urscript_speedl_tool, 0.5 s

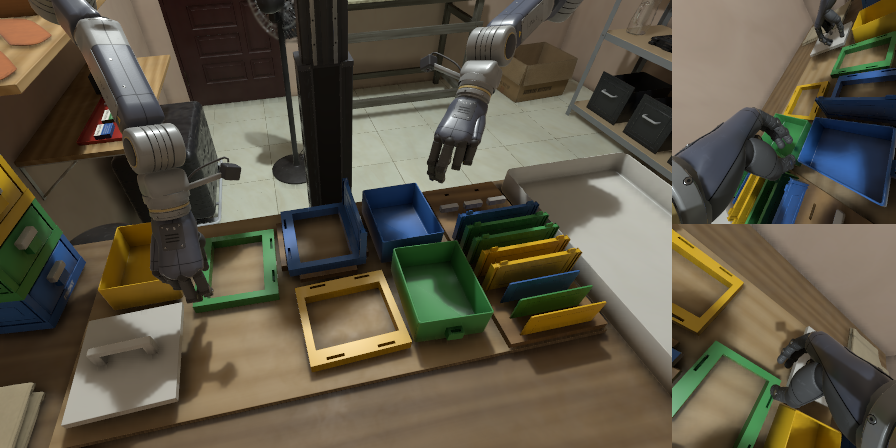R -246 520 394, -4 98 20, 17 20 -96, 34, tips 15 22 125, 24 71 125, 6 71 126, -10 40 66, -21 39 59. L 191 434 575, -6 99 -14, 49 15 86, 16, tips 15 -31 124, 24 -62 125, 7 -62 125, -10 -40 66, -22 -39 60. Base. Camera 627, -2 70 71, 100 2 0

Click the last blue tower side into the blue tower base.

speedl(in_tool([0.000, 0.000, 0.000, 0.00, 0.00, 0.00]), a=5) # right
rq_move(164) # right
set_thumb([0.000, 0.000, 0.000]) # right
set_index([0.000, 0.000, 0.000]) # right
set_middle([0.000, 0.000, 0.000]) # right
set_ring([0.000, 0.000, 0.000]) # right
set_little([0.000, 0.000, 0.000]) # right
speedl(in_tool([-0.119, 0.061, -0.004, 0.02, -0.10, -0.68]), a=5) # left
rq_move(212) # left
set_thumb([0.000, 0.000, 0.000]) # left
set_index([0.000, 0.000, 0.000]) # left
set_middle([0.000, 0.000, 0.000]) # left
set_ring([0.000, 0.000, 0.000]) # left
set_little([0.000, 0.000, 0.000]) # left
set_base([0.000, 0.000, 0.000])
